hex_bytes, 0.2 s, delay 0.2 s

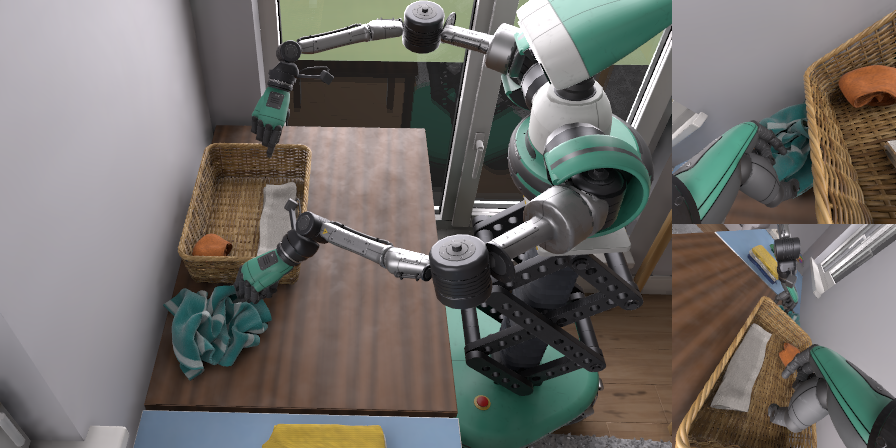R -151 967 1187, -18 98 -3, -19 -6 -98, 26, tips 15 18 124, 15 76 125, 7 43 74, -10 40 66, -21 39 60. L -170 1075 820, -14 99 -6, 93 16 32, 24, tips 15 -20 124, 15 -74 125, 6 -43 74, -10 -40 66, -21 -39 60. Base. Camera 1141, 0 72 69, 100 0 0

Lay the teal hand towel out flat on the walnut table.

800800800800800800BA1800800800800800800800800800800800800800800800806842893800800800BF3800800800800800800800800800800800800800800800800800800
